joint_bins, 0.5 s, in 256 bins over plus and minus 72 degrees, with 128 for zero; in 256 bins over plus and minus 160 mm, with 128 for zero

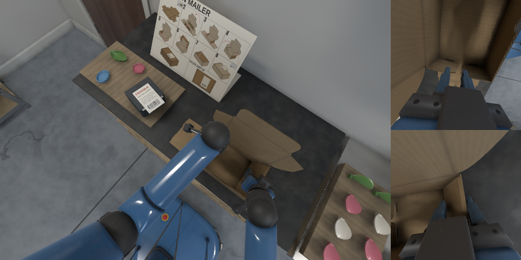R joints -29 0 89 -15 -59 32, 506 -32 44, 54 5 -84, 4 -100 -4, 49. L joints -7 4 96 -2 -91 -83, 488 171 76, 15 1 -99, -99 1 -15, 28. Torso joints 845. Base. Camera 308 146 726, 28 16 -95, 61 -79 5

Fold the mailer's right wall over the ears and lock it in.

125 129 124 122 129 133 127 128 128 128 128 128 128 82 128 128 128 128
